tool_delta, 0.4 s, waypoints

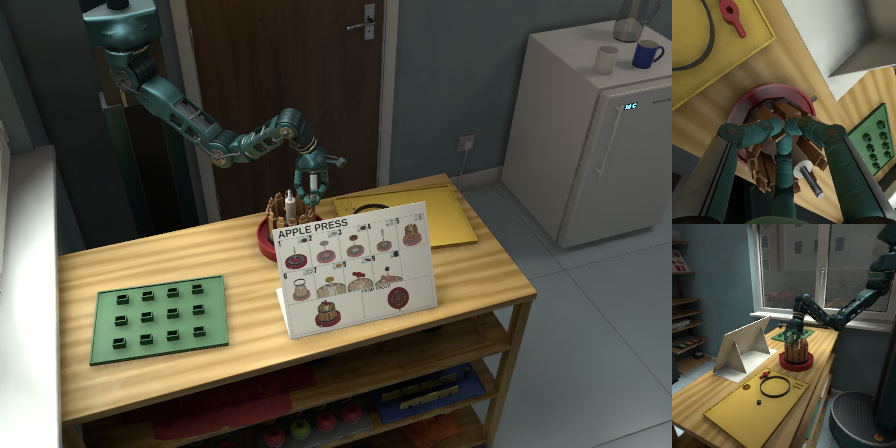R -76 1188 1474, 0 93 -37, -79 -23 -57, 6, tips 0 -12 152, 9 5 151, -10 6 152. Base. Camera 1344, 0 65 76, 100 1 0

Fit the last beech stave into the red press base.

R498498501486525500498t500501500i499500499m502498499 B500500500
